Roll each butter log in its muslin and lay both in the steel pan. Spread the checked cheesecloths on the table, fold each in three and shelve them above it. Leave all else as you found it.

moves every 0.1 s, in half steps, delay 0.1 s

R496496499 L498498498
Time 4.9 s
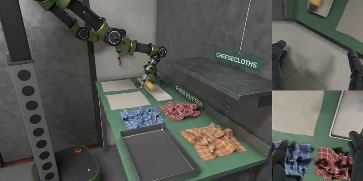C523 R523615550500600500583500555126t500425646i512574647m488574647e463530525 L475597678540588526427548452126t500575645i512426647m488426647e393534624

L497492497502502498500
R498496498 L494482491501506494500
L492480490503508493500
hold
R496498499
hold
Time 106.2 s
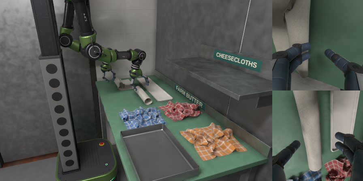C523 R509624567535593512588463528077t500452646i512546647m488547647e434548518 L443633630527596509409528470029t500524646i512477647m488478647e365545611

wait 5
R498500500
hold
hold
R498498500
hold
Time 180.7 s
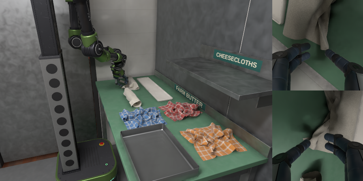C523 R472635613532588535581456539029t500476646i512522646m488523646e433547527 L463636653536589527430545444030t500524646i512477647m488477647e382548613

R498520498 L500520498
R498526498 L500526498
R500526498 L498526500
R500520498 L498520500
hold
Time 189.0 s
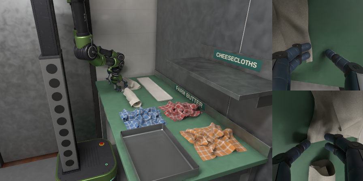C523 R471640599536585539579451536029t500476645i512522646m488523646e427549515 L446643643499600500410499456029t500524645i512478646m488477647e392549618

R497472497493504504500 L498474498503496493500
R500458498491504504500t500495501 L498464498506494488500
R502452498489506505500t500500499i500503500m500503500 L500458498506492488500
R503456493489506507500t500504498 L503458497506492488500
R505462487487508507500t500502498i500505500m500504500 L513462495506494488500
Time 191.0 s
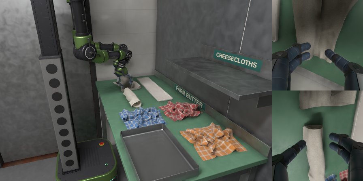C523 R479625580527595514589469534049t500466645i512533646m488533647e426549513 L466626639518598511418521447030t500524645i512477647m488477647e390549617

R505500478500502502500t500496500i500504500m500504500 L512498499
R513500464498502502500t500495500i500505500m500505500 L521498501
R517502455497504505500 L529498502
R519502449495504503500t500495500i500505500m500505500 L533496503500498500500
R521502446495504505500 L535496502
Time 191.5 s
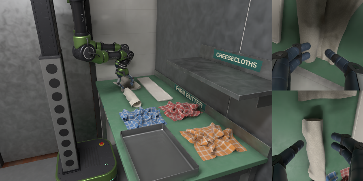C523 R482625575526596513590471533058t500461645i512537646m488537647e425549512 L470625640518598511418521447030t500524645i512477647m488477647e393549618

R520502444495504503500t500494500i500506500m500506500 L535496502
R520502444495504505500t500496500i500504500m500504500 L535496500
R518502445t500493500i500507500m500507500 L535496500
R519502447495502503500t500497500i500504500m500504500 L533498501500498500500
R516502453497502503500t500495500i500505500m500505500 L527498502
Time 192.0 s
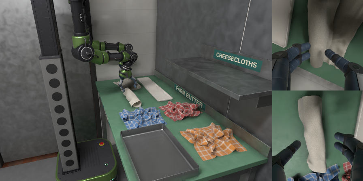C523 R486626563523597510592476531074t500454646i512545646m488545647e424549511 L477625640517598511419521446030t500524645i512477647m488477647e400549620

R513502464497502503500 L521498501
R508500480m500503500
hold
Ri500501500
R498500498
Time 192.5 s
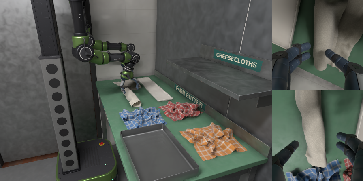C523 R489626557521597508593478531081t500450645i512548646m488549647e423549511 L481625641517598511419520445030t500524645i512477647m488477647e405548621

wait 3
L506500501
L515500501
L525500503500498500500
L530502504
L530504504500496500500
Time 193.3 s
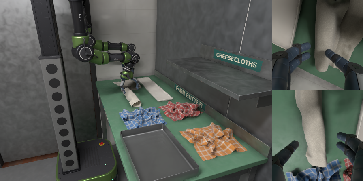C523 R489626557521597507593478531081t500450645i512549647m488549647e423549511 L483625641517598512419520445030t500524645i512477647m488477647e407548622

L525506503
L518508500500496498500
L510510500
L504514499
L500518498
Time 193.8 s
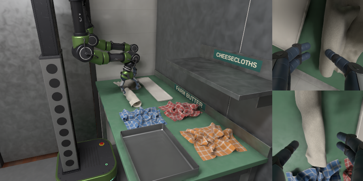C523 R489626557521597507593478531081t500450645i512549647m488549647e423549511 L488627641517598512421520443030t500524645i512477647m488477647e412547623

L495520497
L496518499
L500512502
L508510506t500503501
L513510511t500505502
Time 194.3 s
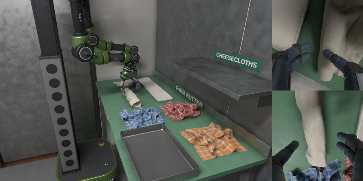C523 R488626557521597507592478531081t500450645i512549647m488549647e423549511 L489630641517598512421521443026t500520644i512477647m488477647e413546623

L515510513t500507503
L515510513t500508503
L513508511t500509503
L513508511t500510503
R498498498 L513510511t500509502
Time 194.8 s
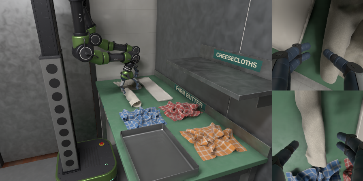C523 R489626557521597507593478531081t500450645i512549647m488549647e423549511 L493631644517598512421520443027t500521645i512477647m488477647e418545625

L513512511
L513510511t500506501
L515506511t500503500
L512506510t500501500
L510502506t500498499
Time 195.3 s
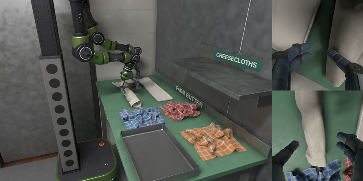C523 R489626557521597507593478531081t500450645i512549647m488549647e423549511 L496633646517598512421520443035t500529647i512477647m488477647e423543627

Lt500495499
Lt500495499
hold
hold
hold
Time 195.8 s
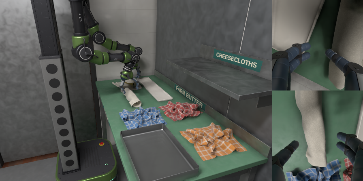C523 R489626557521597507593478531081t500450645i512549647m488549647e423549511 L497634647517598512421521443030t500525646i512477647m488477647e425543628

hold
L490500494
L481500488
L476498483
L476492483
L478490482
L476490483
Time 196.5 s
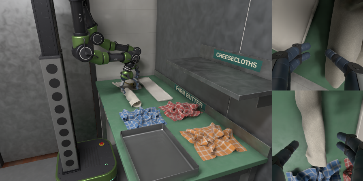C523 R489626557521597507593478531081t500450645i512549647m488549647e423549511 L494633645517598512421521443030t500524646i512477647m488477647e421544626

L478490484
L478492484
L478492484
L476494483
L474494483
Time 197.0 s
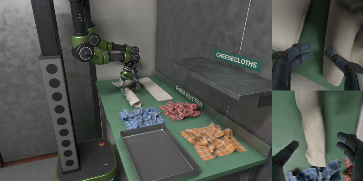C523 R489626557521597507593478531081t500450645i512549647m488549647e423549511 L490631642517598512421521443030t500524645i512477647m488477647e415546624

L476494483
L473496481
L475498481
L475498481
L476500483
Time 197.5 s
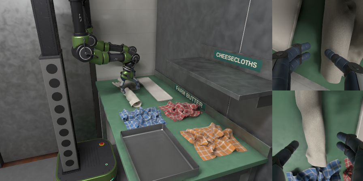C523 R489626557521597507593478531081t500450645i512549647m488549647e423549511 L485630638517598512421521443029t500523645i512477647m488477647e409547622

L474502483
L474504483t500503501
L473506481t500504501
L473508481t500506502
L473510481t500508502
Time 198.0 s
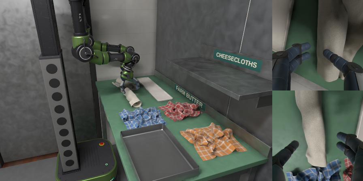C523 R489626557521597507593478531081t500450645i512549647m488549647e423549511 L480630635517598512421521443025t500519644i512477647m488477647e403548620

L472514484t500509503
L472516484t500511503
L474520485t500513504
L472522486t500515504
L472526486t500517505
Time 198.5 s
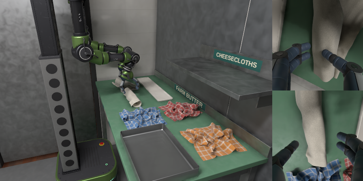C523 R489626557521597508592477531081t500450645i512549647m488549647e424549511 L476630631517598511421521443023t500517643i512477647m488477647e398549619

L473530488t500518505
L473532490t500520506
L474528492t500521506
L474524494t500520506
L481506490502500498500
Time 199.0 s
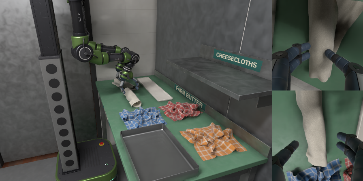C523 R488626556521597508592477531081t500450645i512549647m488549647e423549511 L470632627516598511421520442036t500530647i512477647m488477647e394549618

L476492485t500495498i500502500m500501500
L473492481t500485496i500505499m500505499
L473494479t500484496
L473496481t500490497i500504499
L476500483t500498500i500498500m500497500
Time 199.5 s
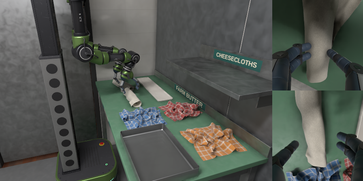C523 R489626557521597507593478531081t500450645i512549647m488549647e423549511 L466632625517598512421521443029t500526646i512479646m488480646e388549617

L476502483i500497501m500496501
L474504483i500496501m500496501
L474506483m500498501
L471506482
L471508482i500503500
